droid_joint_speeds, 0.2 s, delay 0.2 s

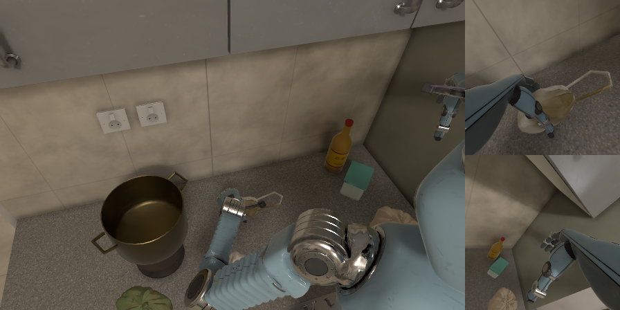R joints 121 45 -71 116 -100 95 -82, 428 55 611, 0 0 -100, 100 0 0, 108, tips 16 23 126, 25 155 127, 7 155 127, -11 156 122, -28 156 103. L joints -22 32 13 95 -156 42 -135, 321 489 51, 5 -34 -94, -69 -70 21, 82, tips 16 -38 128, 25 -136 128, 6 -138 127, -11 -138 123, -28 -136 106. Torso joints 556. Camera -263 204 1064, 59 32 -74, 48 -88 0

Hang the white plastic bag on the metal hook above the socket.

[0.00, -0.01, 0.00, -0.01, 0.00, 0.00, -0.01, 0.00, 0.000, 0.000, 0.000, 0.000, 0.000, 0.000, 0.000, 0.000, 0.000, 0.000, 0.000, 0.000, 0.000, 0.000, 0.000, -0.25, -0.13, 0.45, 0.61, 0.12, 0.15, 0.23, 0.41, 0.000, 0.000, 0.000, 0.000, 0.000, 0.000, 0.000, 0.000, 0.000, 0.000, 0.000, 0.000, 0.000, -0.005, 0.000, -0.002]
